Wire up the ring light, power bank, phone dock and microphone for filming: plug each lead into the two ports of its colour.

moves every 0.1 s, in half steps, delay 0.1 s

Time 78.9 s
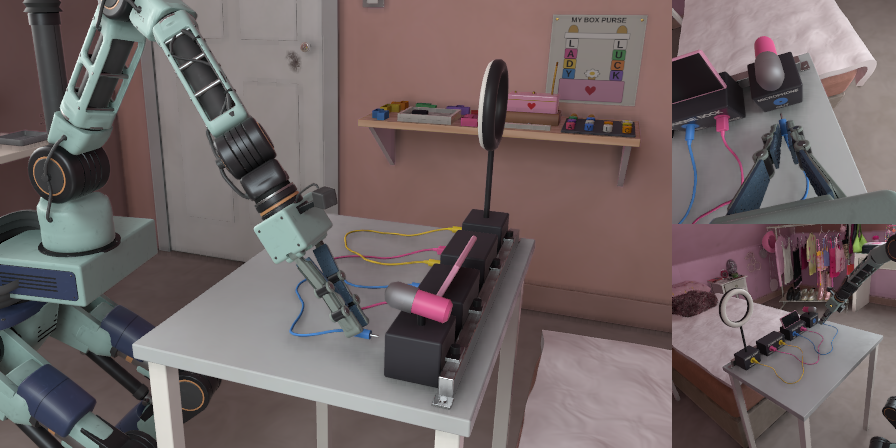C519 R505606458552582478461500408012e420498528

hold
R503500497
R507498496
R508498492500498500500
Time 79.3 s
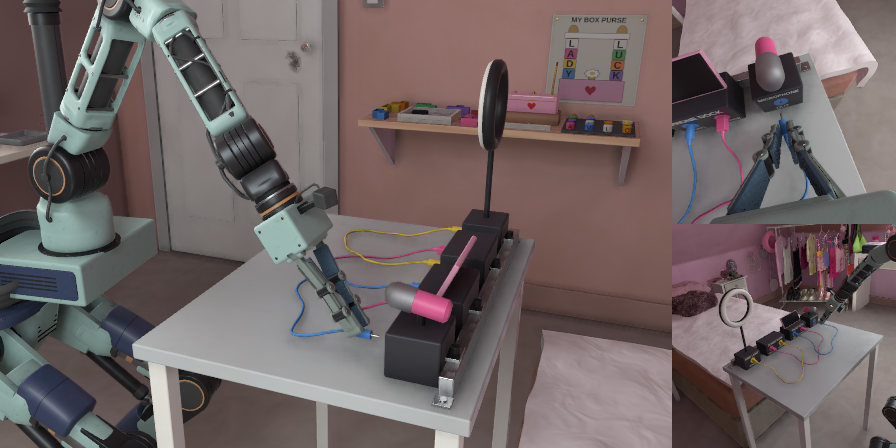C519 R505606458553582478462500408012e420498528

R511498490
R511500490502498500500
R513500491
R510500492500498500500
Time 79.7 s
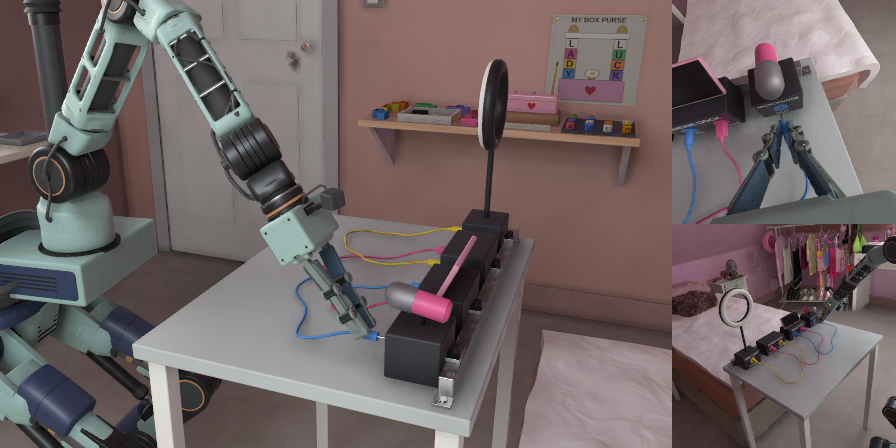C519 R508606456553583480463501407012e422500527

R509500496
R507500498
R507500498
R507498498
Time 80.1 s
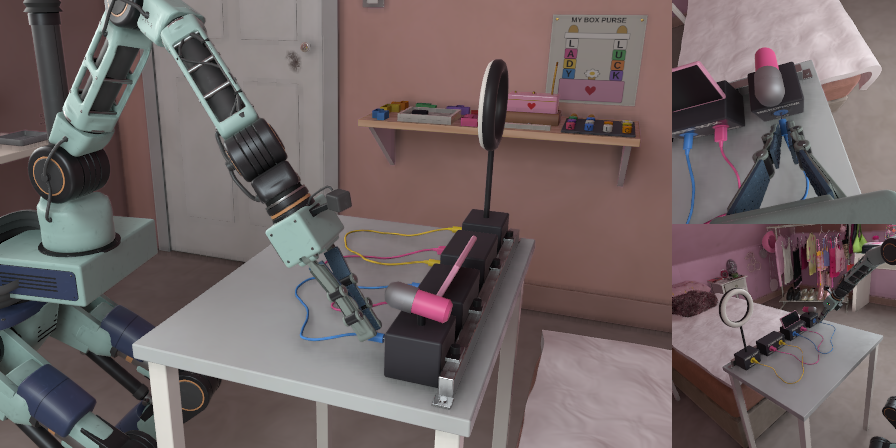C519 R510606455553583480464500407012e424501526

R507498498
R509498496
R514500495
R516500494
